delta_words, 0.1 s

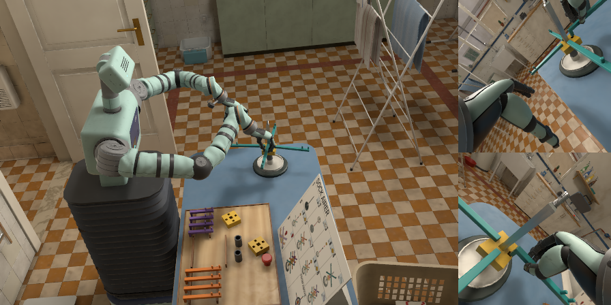R 40 1117 1439, 5 100 -3, 98 -5 -21, 7, tips 13 29 104, 19 49 105, 5 49 105. L -87 1106 1670, 0 100 0, -100 0 -2, 81, tips 13 10 103, 18 -89 104, 3 -90 105. Base. Camera 1256, -6 61 79, 99 10 0

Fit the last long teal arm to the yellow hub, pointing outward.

R down 6 tipaway 0 close 7t501514495i499492497m500493497 L right 0 tipaway 0 B500500500
